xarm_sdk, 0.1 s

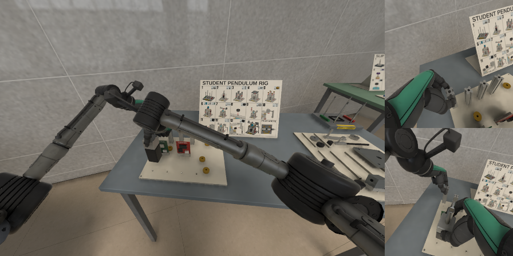R 539 202 921, 5 42 -90, 99 -12 0, 36, tips 15 21 124, 23 72 126, 6 72 125, -10 43 56, -22 42 51. L 694 240 900, 0 -43 -91, -100 1 0, 6, tips 15 -31 124, 15 -61 126, 7 -45 63, -11 -43 56, -22 -42 51. Base. Head 6 21. Camera 203 10 1210, 82 10 -57, 10 -99 -3
right.set_servo_cartesian([539.3, 201.9, 920.6, -179.8, -25.2, 83.3])
right.set_gripper_position(317)
right.move_thumb(14.5, 21.0, 124.2)
right.move_index(23.3, 71.6, 125.6)
right.move_middle(6.4, 72.0, 125.3)
right.move_ring(-10.0, 43.4, 55.7)
right.move_little(-22.1, 42.2, 51.0)
left.set_servo_cartesian([694.1, 240.1, 900.1, -179.9, -25.2, -90.8])
left.set_gripper_position(57)
left.move_thumb(15.2, -31.4, 124.4)
left.move_index(15.5, -60.8, 125.7)
left.move_middle(6.6, -44.8, 62.5)
left.move_ring(-10.5, -42.6, 55.8)
left.move_little(-22.3, -41.7, 50.6)
base.move(0.0, 0.0, 0.0)
head.move(6.1, 20.7)

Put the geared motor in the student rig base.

right.set_servo_cartesian([538.7, 200.9, 924.2, -179.9, -25.3, 83.3])
right.set_gripper_position(187)
right.move_thumb(19.2, 56.0, 111.4)
right.move_index(21.3, 51.8, 119.7)
right.move_middle(5.7, 54.0, 118.4)
right.move_ring(-10.3, 42.8, 55.8)
right.move_little(-21.7, 42.3, 51.1)
left.set_servo_cartesian([693.6, 240.0, 900.6, -179.9, -25.1, -90.8])
left.set_gripper_position(0)
left.move_thumb(17.0, -48.1, 118.9)
left.move_index(18.3, -43.6, 119.7)
left.move_middle(6.5, -45.0, 63.2)
left.move_ring(-10.8, -42.8, 55.7)
left.move_little(-21.9, -41.7, 50.5)
